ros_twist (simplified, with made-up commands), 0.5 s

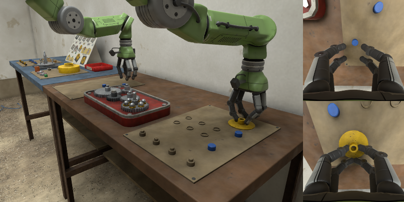R 617 -297 803, 0 0 -100, 0 100 0, 16, tips 18 -15 147, 18 17 147, -18 7 143, -18 -5 144. L 582 325 832, 0 0 -100, 0 100 0, 36, tips 19 26 147, 18 -26 146, -18 -26 147, -18 25 147. Base. Camera -15 -624 1082, 59 74 -32, 78 -62 -1

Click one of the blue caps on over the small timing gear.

right_twist: {linear: {x: -0.031, y: 0.038, z: 0.050}, angular: {x: 0.00, y: 0.00, z: -0.02}}
right_gripper: {position: 0.001}
right_thumb: {thumb_x: 0.000, thumb_y: 0.000, thumb_z: 0.000}
right_index: {index_x: 0.000, index_y: 0.000, index_z: 0.000}
right_middle: {middle_x: 0.000, middle_y: 0.000, middle_z: 0.000}
right_ring: {ring_x: 0.000, ring_y: 0.000, ring_z: 0.000}
left_twist: {linear: {x: 0.000, y: 0.000, z: 0.000}, angular: {x: 0.00, y: 0.00, z: 0.00}}
left_gripper: {position: 0.036}
left_thumb: {thumb_x: 0.000, thumb_y: 0.000, thumb_z: 0.000}
left_index: {index_x: 0.000, index_y: 0.000, index_z: 0.000}
left_middle: {middle_x: 0.000, middle_y: 0.000, middle_z: 0.000}
left_ring: {ring_x: 0.000, ring_y: 0.000, ring_z: 0.000}
cmd_vel: {linear: {x: 0.000, y: 0.000}, angular: {z: 0.000}}
